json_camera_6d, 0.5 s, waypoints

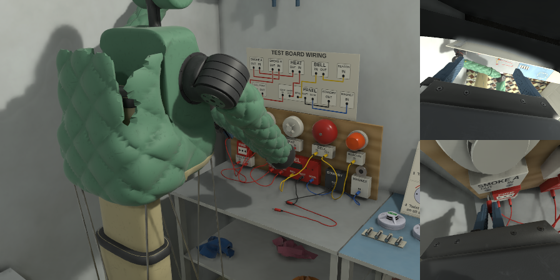R 101 -22 2206, 43 58 69, 76 18 -62, 11. L 336 -605 1927, 6 94 34, 76 18 -63, 110. Camera 921, -6 -94 -34
{"right": {"position": [0.101, -0.022, 2.206], "rotation": [0.487, -0.793, 0.366, 0.760, 0.179, -0.624], "gripper": 0.011}, "left": {"position": [0.336, -0.605, 1.927], "rotation": [0.652, -0.292, 0.699, 0.756, 0.183, -0.629], "gripper": 0.110}}

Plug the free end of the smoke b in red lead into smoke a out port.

{"right": {"position": [0.109, -0.025, 2.212], "rotation": [0.497, -0.786, 0.369, 0.755, 0.181, -0.631], "gripper": 0.000}, "left": {"position": [0.336, -0.605, 1.927], "rotation": [0.652, -0.292, 0.699, 0.756, 0.182, -0.629], "gripper": 0.110}}
